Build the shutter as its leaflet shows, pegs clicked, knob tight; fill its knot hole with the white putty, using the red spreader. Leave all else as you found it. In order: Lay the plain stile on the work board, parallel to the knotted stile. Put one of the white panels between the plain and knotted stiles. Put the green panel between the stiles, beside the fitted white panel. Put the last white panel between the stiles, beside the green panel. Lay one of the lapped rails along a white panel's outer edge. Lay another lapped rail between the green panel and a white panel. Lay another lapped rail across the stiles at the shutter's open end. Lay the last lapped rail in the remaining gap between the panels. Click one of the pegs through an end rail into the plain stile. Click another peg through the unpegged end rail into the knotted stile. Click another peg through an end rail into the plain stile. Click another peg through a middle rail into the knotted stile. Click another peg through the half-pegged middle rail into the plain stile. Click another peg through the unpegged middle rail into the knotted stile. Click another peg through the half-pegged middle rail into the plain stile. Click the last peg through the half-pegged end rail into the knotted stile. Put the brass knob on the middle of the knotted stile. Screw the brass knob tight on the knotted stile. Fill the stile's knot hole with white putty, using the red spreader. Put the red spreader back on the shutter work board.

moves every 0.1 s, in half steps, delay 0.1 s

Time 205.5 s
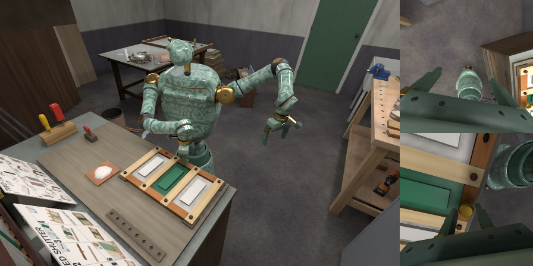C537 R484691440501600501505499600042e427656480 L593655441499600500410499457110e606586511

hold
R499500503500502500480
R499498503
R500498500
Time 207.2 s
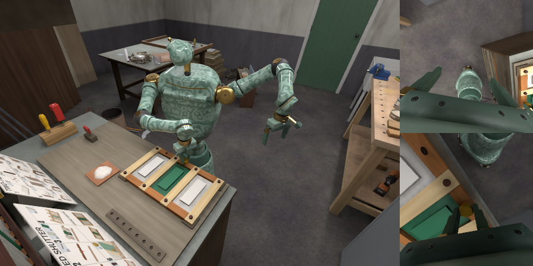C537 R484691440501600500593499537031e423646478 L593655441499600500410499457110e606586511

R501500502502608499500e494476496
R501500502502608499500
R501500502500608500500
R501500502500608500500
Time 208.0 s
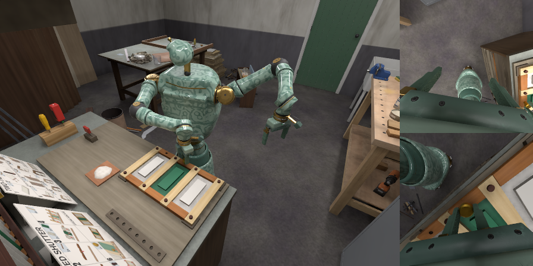C537 R484691440501600500538500408031e421634476 L593655441499600500410499457110e606587511

R503500501502610499500
R502500499502608499500
R502500499500608500500
R502500499500608500500
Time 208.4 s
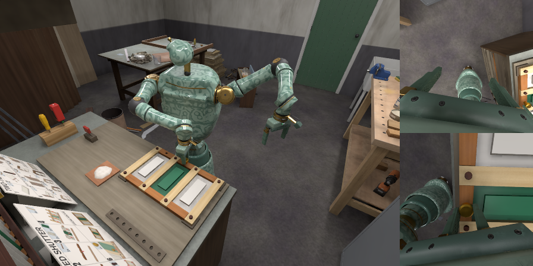C537 R484691440501600500449501414031e422625476 L593655441499600500410499457110e606587511

R502500499502610499500
R501500497502610499500
R501498497500610500500
R501498497500608500500
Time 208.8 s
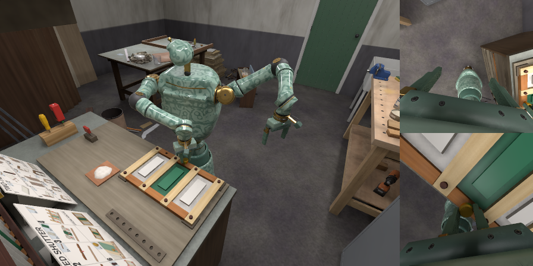C537 R484691441501600501402501481031e424618477 L593655441499600500410499457110e606587511

R499498498500608500500
R499498498498608501500e508480504
R499498498498582501500
R499498496500540500500
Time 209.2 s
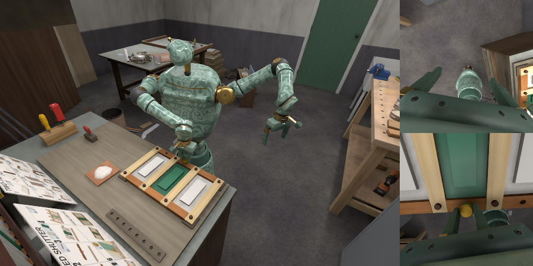C537 R484691441501600501414500551031e426614478 L594655441499600500410499457110e606586511

hold
hold
R497498499498500501511
hold
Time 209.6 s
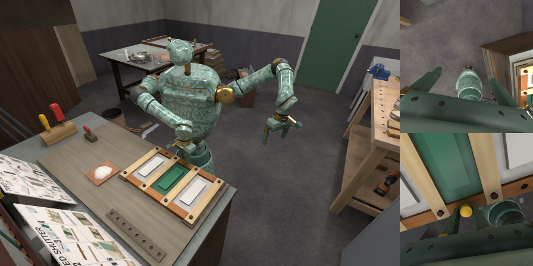C537 R484691440501600501424500565031e426613478 L593655441499600500410499457110e606586511

hold
R500500500
R500500500500490500500
R501500502500452500500
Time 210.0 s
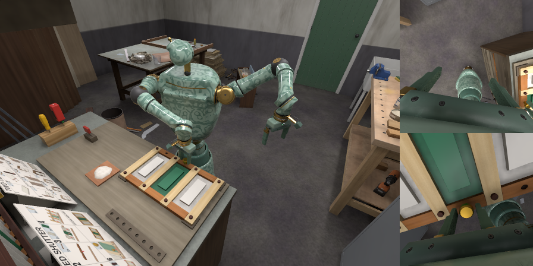C537 R484691440501600501422500563042e426614478 L593655441499600500410499457110e606586511

R500498500500414500500
R501500502500394500500
R501500502500392500500
R500500500500392500500
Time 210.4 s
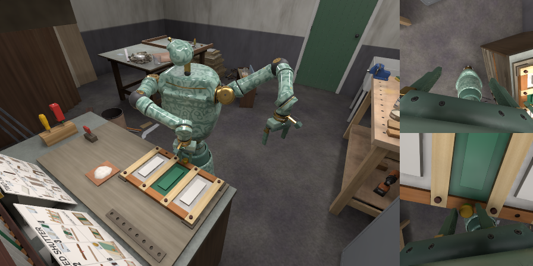C537 R484691440501600501400501505042e424619477 L593655441499600500410499457110e606586511

R500500500498392501500
R501500502498390501500
R501500502500390500500
R501500502500392500500
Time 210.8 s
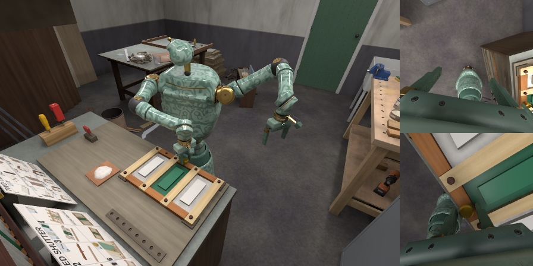C537 R484691440501600501437501423042e422628476 L593655441499600500410499457110e606586511

R498498501500392500500
R498498501500392500500
R500500500500390500500
R501500502500392500500
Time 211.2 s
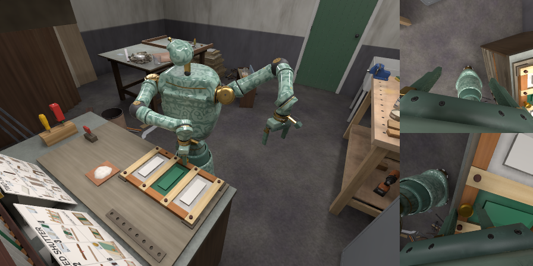C537 R484691440501600501515501401042e421636476 L593655441499600500410499457110e606586511

R501500502497392499500
R501500502497390499500
R500500500500390500500
R501498502500390500500
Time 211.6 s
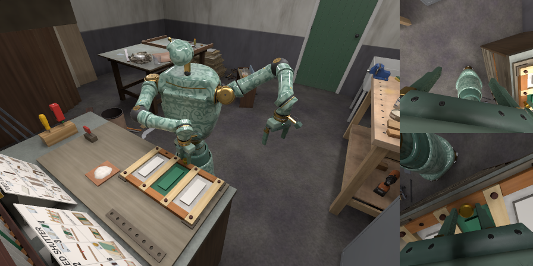C537 R484691440501600501577500436042e421641477 L593655441499600500410499457110e606586511

R501500502500392500500
R500500500498392501500
R500500500498392501500
R501498502500392500500
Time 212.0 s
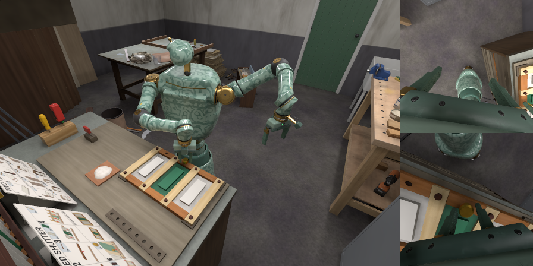C537 R484691440501600501599499513042e423647478 L593655441499600500410499457110e606586511

R501498502500390500500
R500500500499392498500
R500500500499392498500
R501500502500392500500e508516504
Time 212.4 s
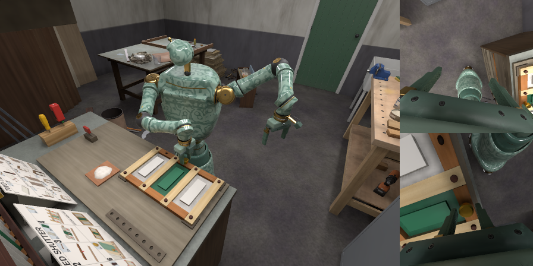C537 R484691440501600501557498582042e425652479 L593655441499600500410499457110e606586511

R501500502498398501500
R500500500500436500500
R500498500
R501498502500498500500
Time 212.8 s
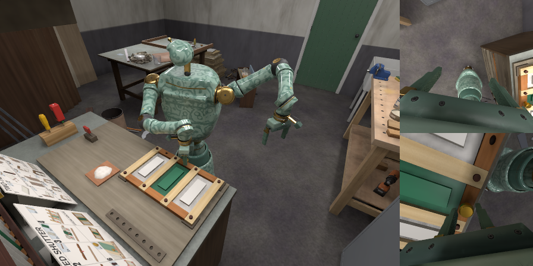C537 R484691440501600501501499600042e427655480 L593655441499600500410499457110e606587511

R501500502500500500480
hold
hold
hold
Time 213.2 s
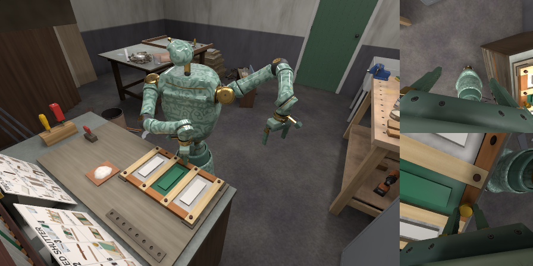C537 R484691440501600501501499600031e427655480 L593655441499600500410499457110e606587511

R498498501500508500500
R498498501500548500500
R498500501500588500500
R498500501500606500500
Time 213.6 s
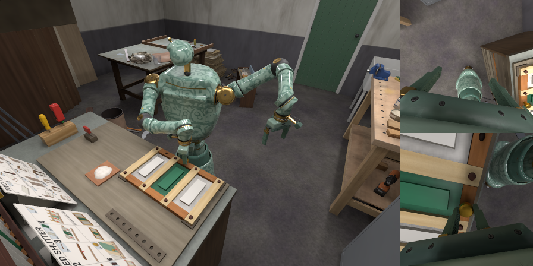C537 R484691440501600501525499597031e426654480 L594655441499600500410499457110e606587511

R499500503501610502500
R499500503501608502500e492474494
R499500503500608500500
R499500503500610500500
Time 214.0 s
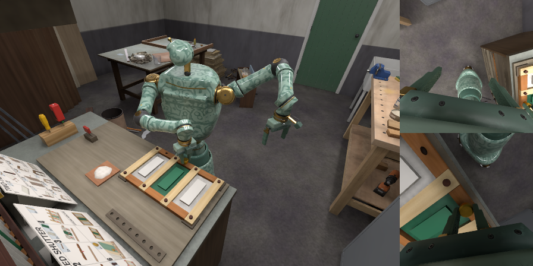C537 R484691440501600500588499547031e423648478 L593655441499600500410499457110e606587511

R501500502503608501500
R501500502503610501500
R501500502500608500500
R501500502500610500500
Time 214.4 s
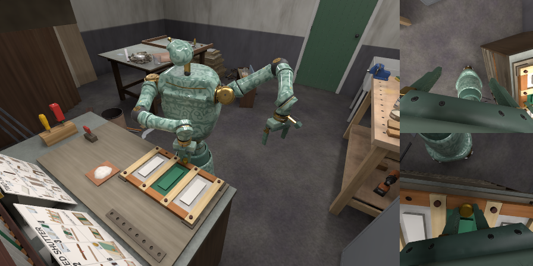C537 R484691440501600501594499466031e422642477 L593655441499600500410499457110e606586511

R501500502502608499500
R501500502502608499500
R503500501500610500500
R503500501501608502500
